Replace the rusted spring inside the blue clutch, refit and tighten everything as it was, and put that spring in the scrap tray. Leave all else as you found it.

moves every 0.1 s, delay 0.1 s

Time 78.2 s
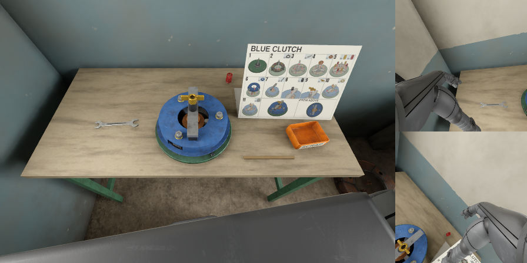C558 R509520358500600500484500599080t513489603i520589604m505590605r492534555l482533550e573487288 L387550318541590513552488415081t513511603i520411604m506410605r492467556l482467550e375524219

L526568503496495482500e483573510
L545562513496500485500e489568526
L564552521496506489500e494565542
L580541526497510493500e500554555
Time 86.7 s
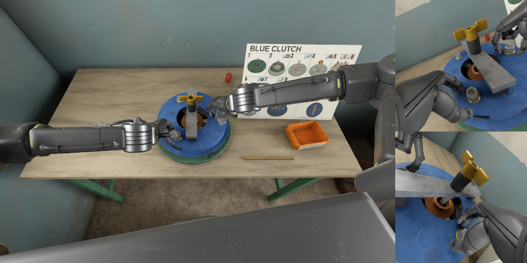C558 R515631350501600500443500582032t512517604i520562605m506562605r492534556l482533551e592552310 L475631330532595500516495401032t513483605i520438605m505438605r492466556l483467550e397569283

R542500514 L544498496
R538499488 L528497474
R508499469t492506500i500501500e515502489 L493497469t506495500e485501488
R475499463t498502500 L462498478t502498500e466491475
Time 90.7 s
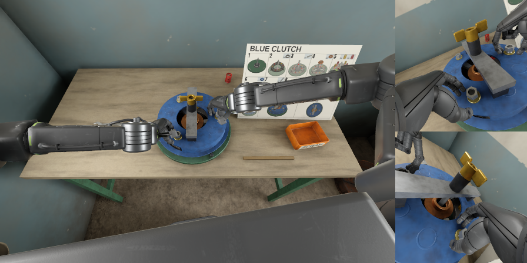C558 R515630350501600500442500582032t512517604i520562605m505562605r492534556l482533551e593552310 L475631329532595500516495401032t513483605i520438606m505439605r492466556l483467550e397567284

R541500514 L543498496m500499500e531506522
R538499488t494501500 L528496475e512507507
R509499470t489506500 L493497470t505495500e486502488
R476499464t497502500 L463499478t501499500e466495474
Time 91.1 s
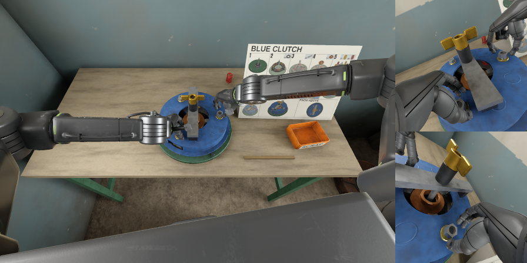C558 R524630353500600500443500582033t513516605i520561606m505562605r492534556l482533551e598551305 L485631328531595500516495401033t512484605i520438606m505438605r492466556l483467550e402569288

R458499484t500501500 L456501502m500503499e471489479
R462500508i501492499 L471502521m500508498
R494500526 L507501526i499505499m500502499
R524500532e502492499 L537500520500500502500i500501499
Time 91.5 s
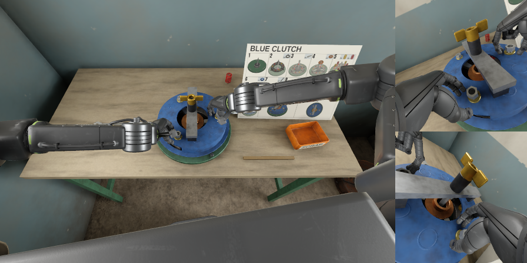C558 R515630350501600500442500582032t512517605i520561605m505562605r492534556l482533551e593553310 L475631330532595500516495401032t513483605i520438606m506439605r492466556l483467550e398566285

R527498514i500501500e511493493 L537499506500500509500
R512496494e508495495 L520496496500500516500m500500501
R498497485t496507499 L501495491501500521500t506494500e525482521
Rt499502499 L491495489500500521500t502497500e522476519
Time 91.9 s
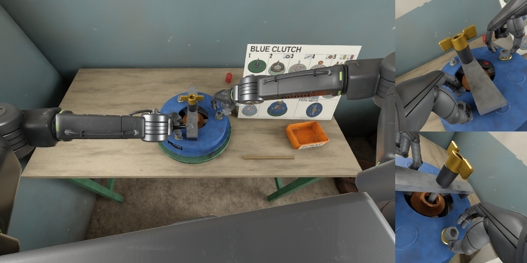C558 R520630354500600500442500582033t513516605i520562605m505562605r492534556l482533551e594551308 L483631332521598500516496401033t512484605i520439605m505438605r492466556l483467550e406566292

R496497494 L490496491501500516500e516479514
R498498497 L494497494500500509500t499500500e511488508
Rt500499500
hold
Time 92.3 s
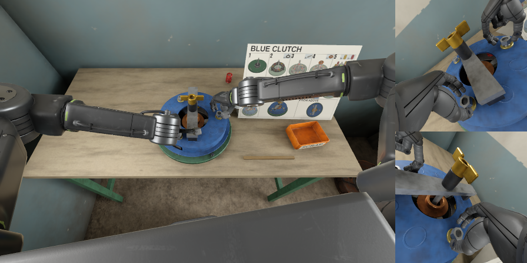C558 R519629352500600500442500582031t512517604i520562605m505562605r492534556l482533551e595551308 L481630329504600500516499401031t513483605i520438605m505439606r492466556l483467550e412560296

hold
L499500499
hold
hold
L499500499
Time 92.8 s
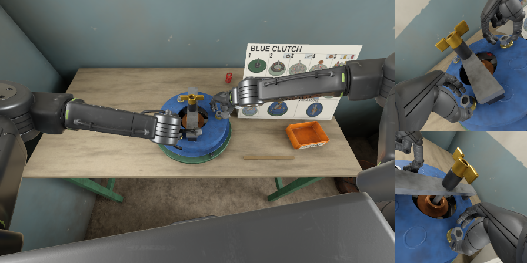C558 R519629352500600500442500582032t512517604i520562605m505562605r492534556l482533551e595551308 L480630329504600500516499401031t512483605i520438605m505439606r492466556l483467550e412560296

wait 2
L502500499500500492500e494498497
L506500500500500484500
L509501500500500478500
L509501499500499478500
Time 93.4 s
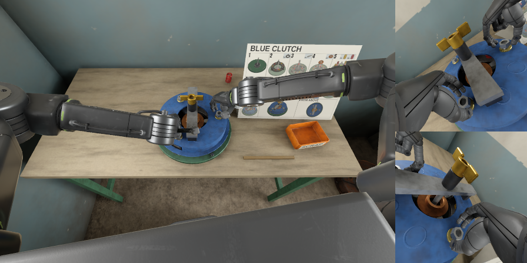C558 R519629352500600500442500582032t512517604i520562605m505562605r492534556l482533551e595550308 L483630330518598500516497401031t512483605i520438605m505439606r492466556l483467550e408561294

L508501490500499484500e486511489
L504501482
L483500479
L462500485m500501499e466495475
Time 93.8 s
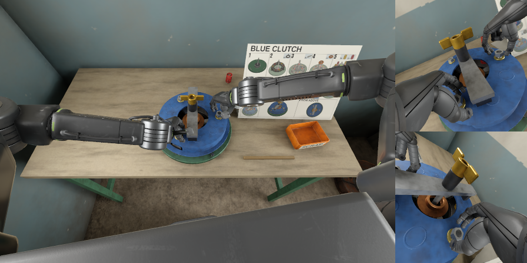C559 R519630352500600500442500582032t512517604i520562605m505562605r492534556l482533551e595551308 L484630326531595500516495401035t512483605i520438605m507432607r492466556l483467550e403564290

L458501505500500500500e470489479
L473503522i498505500m498510498
L507502528i498506500m499502500
L536500521i500501500e535503526
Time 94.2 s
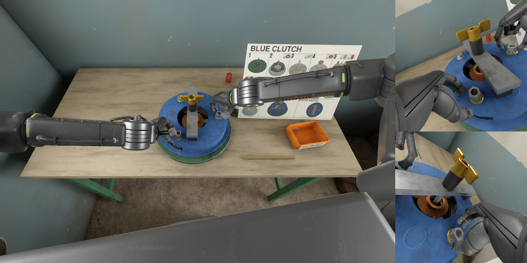C558 R520629352501600500442500582032t512517604i520562605m505562605r492534556l482533551e596551308 L476631331532595500516495401031t512483605i520438605m505440605r492466556l483467550e398561287

L541498496m500499500
L526497474
L491497468t505495500
L462498477t502499500e466495475
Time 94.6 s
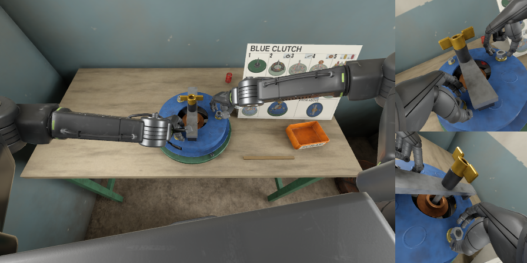C559 R519630351500600500442500582032t512517604i520562605m505562605r492534556l482533551e594551307 L484630326531595500516495401034t512483605i520438605m505436606r492466556l483467550e402564290

L457501502e470489479
L474503522i498505500m500507499e490490494
L510501527i499504500m500502500e517498514
L537500520500500502500e535504526
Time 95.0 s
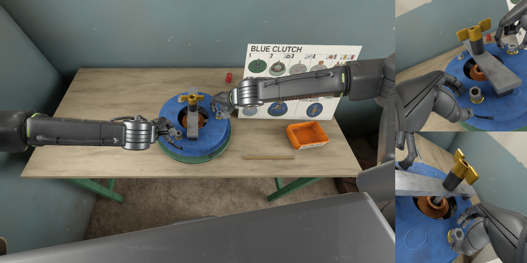C558 R520629352501600500442500582032t512517604i520562605m505562605r492534556l482533551e596551308 L476631331532595500516495401032t513483605i520438605m505439605r492466556l483467550e399561287

L536498505500500508500m500499500e537499527
L517496496501500515500t501497500e534487524
L498495490501500521500e526479519
L491495488500501522500e525476517
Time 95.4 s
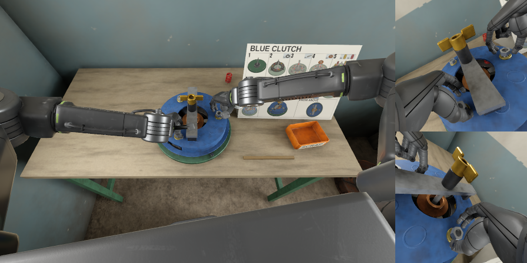C559 R519630352500600500442500582032t512517604i520562605m505562605r492534556l482533551e595551308 L482630331518598500517497401032t513483605i520439605m505438605r492466556l483467550e409558295

L492496490500501516500e519481512
Le512488507
L498499498500500503500
hold
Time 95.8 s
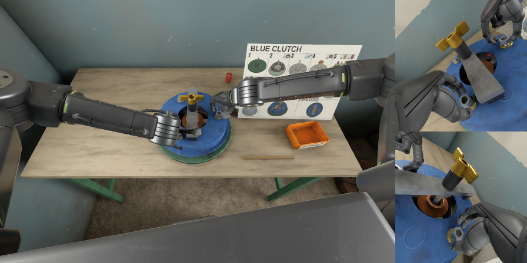C558 R519629352500600500442500582032t512517604i520562605m505562605r492534556l482533551e595550308 L480629329504600500516499401032t512483605i520439605m505438605r492466556l483467550e414553298

hold
hold
R499500499t500504500i500495500m500495500 L500499499500503502500t500494500i500505500m500505500
R499501499 L501500499500505504500
Rt500504500i500495500m500495500 L501500499500505504500t500494500i500505500m500505500
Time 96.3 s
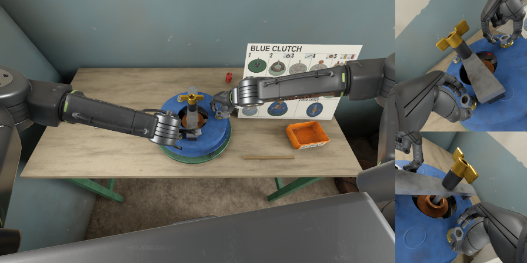C558 R519629352500600500442500582028t512519604i520559605m505559605r492534556l482533551e595551308 L480629329503600500515499401026t513480605i520441605m505441605r492466556l483467550e414553298

Rt500503500i500495500m500495500 Lt500495500i500506500m500505500
Rt500498500i500495500m500495500 Lt500500499i500505500m500505500
R499499499i500495500m500495500 Li500506500m500505500
Ri500495500m500495500 Li500501500m500505500
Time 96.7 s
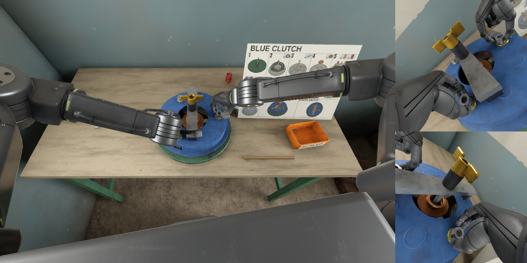C558 R519630352500600500442500582021t512519604i520553605m505553606r492534556l482533551e595551308 L481629329500600500511500401019t512478605i520446606m505447605r492466556l483467550e415552299

Rt501500500m500497500 Lt501499500i500502499m500501500
R499496498t501506499i499499499m500498498r500500499l500500499 L500497498t501493499i499504499m500501499r500500499
R500493498t501511498i499498498m500496497r500500497l500500498 L500493498t501488498i499506498m500502498r500500497l500500498e501491501
R500488498t500506499i499500499m500498498l501500498 L499488498m500503498e503484502
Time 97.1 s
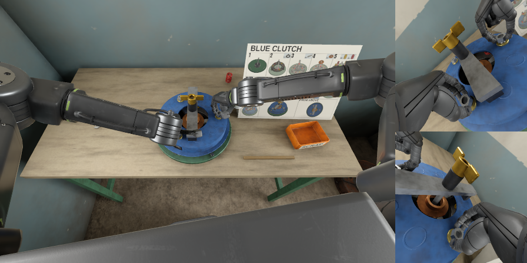C558 R519629352500600500442500582018t513520604i520550605m505551605r492534555l482533550e595550308 L481629329500600500511500401017t513478604i520447606m505449605r492466555l483467550e415552298

R502484498t500506500i500499500m500497499r500500497l501500498 L497484498i499507498m500504499l501500498e502478500
R511480495500501500500t500507499i500498500m499496499l501500498 L488480494i499508498r500500498l501500498
R523479493500503500500i500497499m499495498r500500498l500500498 L477480490r500500498
R537493488500505500500t500509498i499495499m500492498r500500498l500500498 L464495485r500500498l500500498
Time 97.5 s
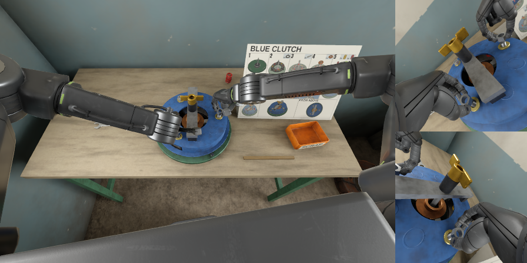C559 R521624351500600500443500582017t513521604i520550605m505552605r492534552l483533547e599547305 L479624328500600500511500401015t512477604i521448606m505450605r492466552l483467547e412545297

R547508485500507500500t500510498i499495499r500500498l500500498 L456515482
R553522484500507500500t500511497i499495499m500492497r500500498 L454533480i498507498r500500498l500500498
R555528484500507500500t500512497r500500498l500501498 L456543481t501489497r500500498
R555530484500507500500r500501498 L460548483t501487496i498508497m500504498r500500498l500499498
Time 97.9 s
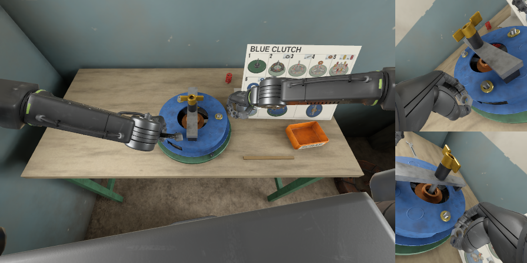C558 R537627347500600500449500586015t513521604i520548605m506551606r492533550l482533545e610551294 L465630323500600500511500401015t512477605i520448606m505450605r492466550l483467545e400550290

R555530483500507500500 L465550485t502486496i498509497r499499498
R555529483500507499500 L471547487e480538476
R555529484500508499500 L477541490l500499499e482540474
R554529484500508499500r499501499l500501499 L485532493r500499499e487535478
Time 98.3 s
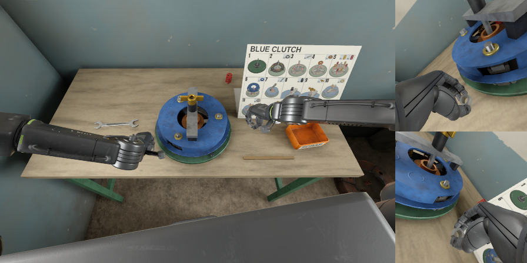C558 R556637342500600500456500590015t513521604i520548605m505550606r492534548l482534544e618554281 L453646318500600500511500401015t512476604i520448606m505450605r491466548l482466543e393562282

R552528484500507500500 L492523496e494525486
R544528487500506500500 L497515498t501489497i499508498r500499499l500499500
R534527490 L500509500t501491498i499507498m500502499r500499500
R520524494500503499500 L500504500
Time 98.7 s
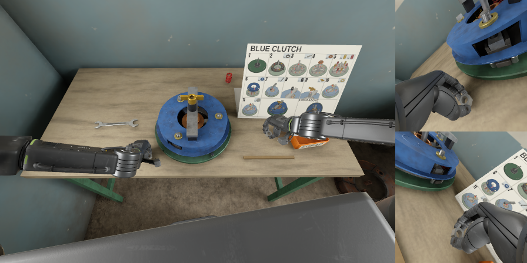C558 R573647337500600500464500593015t513521604i520548605m505550606r491535547l482535543e621555274 L450654317500600500511500401015t512476604i520447606m505450605r492465547l482465543e391569278

R509520496
R502514498 L499500499
R499509498
R499504499500500500500
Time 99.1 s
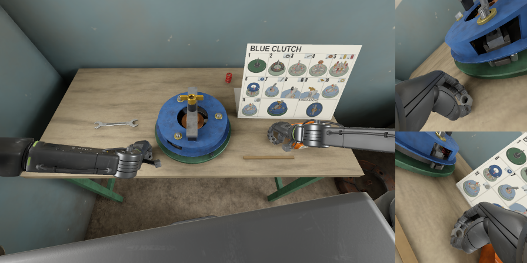C558 R576654336500600500466500594015t513521604i520548605m505550606r491535547l482535543e621558275 L450654317500600500511500401016t512477604i520448606m505450605r492464547l482465543e391569278

hold
hold
hold
Rt500506499i500498500m500496499 Lt501495499i499504499m500501500
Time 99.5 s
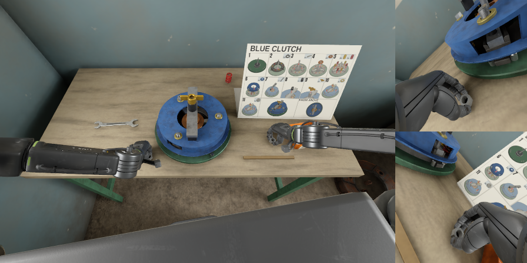C558 R576655336500600500466500594015t513521604i520548605m505550606r491535547l482535543e620558275 L450654317500600500511500401016t512477604i520448606m505450605r492464547l482465543e391569278

R500498499t500501500i500500501m500499500 L500498499t500499500i500501500m500501500
R500494499t500499500i500501500m500501500 L500496499t500501500i500499500m500499500
R500489499t500499500i500502500m500502500 L500493499t500502500i500498500m500498500
R499481499t500498499i500503499m500502499 L499488499t500502500i500498500m500497500
